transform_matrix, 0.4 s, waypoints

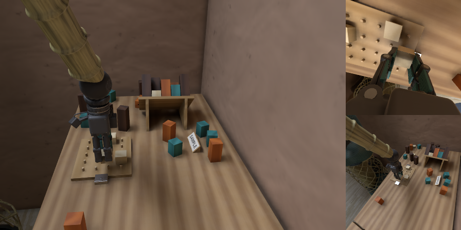R 552 -378 83, 1 0 -100, -42 -91 -1, 37. Base. Camera 335 -1075 591, 50 73 -47, 83 -55 3
matrix: 0.906 -0.422 0.010 0.552 -0.422 -0.906 0.004 -0.378 0.007 -0.008 -1.000 0.083; gripper: 0.037
base: 0.000 0.000 0.000

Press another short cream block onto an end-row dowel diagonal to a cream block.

matrix: 0.910 -0.414 0.010 0.555 -0.414 -0.910 0.004 -0.378 0.007 -0.008 -1.000 0.056; gripper: 0.000
